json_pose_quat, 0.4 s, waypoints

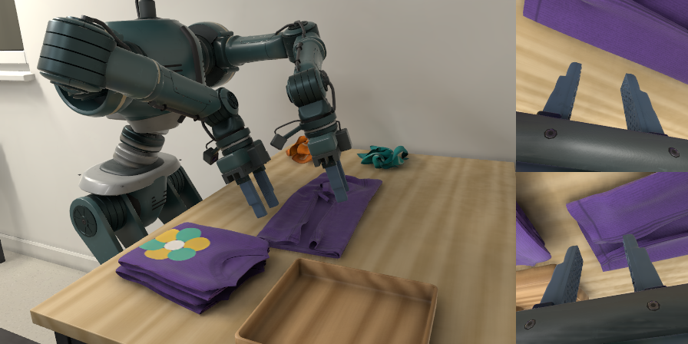R 405 -167 872, 45 0 -90, 0 100 0, 43. L 531 -91 893, 32 6 -95, -23 97 -1, 42. Base. Camera 760 -880 1203, -44 84 -31, 89 45 -4
{"right": {"position": [0.405, -0.167, 0.872], "rotation": [0.229, -0.001, 0.973, 0.001], "gripper": 0.043}, "left": {"position": [0.531, -0.091, 0.893], "rotation": [0.163, -0.114, 0.980, 0.013], "gripper": 0.042}, "base": [0.000, 0.000, 0.000]}

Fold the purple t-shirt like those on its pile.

{"right": {"position": [0.407, -0.167, 0.849], "rotation": [0.228, -0.001, 0.974, 0.000]}, "left": {"position": [0.542, -0.151, 0.858], "rotation": [0.206, -0.010, 0.979, 0.003]}}
